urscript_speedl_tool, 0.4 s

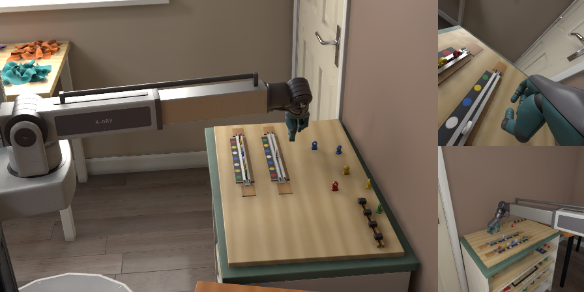R 201 961 1704, 0 100 -7, 7 7 99, 1, tips 17 34 104, 19 63 105, 6 36 87, -8 31 78, -18 32 70. Base. Camera 1793, -2 50 87, 100 3 0

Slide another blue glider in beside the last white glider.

speedl(in_tool([0.001, 0.000, -0.001, 0.00, -0.01, 0.00]), a=5)
rq_move(253)
set_thumb([0.000, 0.000, 0.000])
set_index([0.000, 0.000, 0.000])
set_middle([0.000, 0.000, 0.000])
set_ring([0.000, 0.000, 0.000])
set_little([0.000, 0.000, 0.000])
set_base([0.088, -0.037, 0.000])
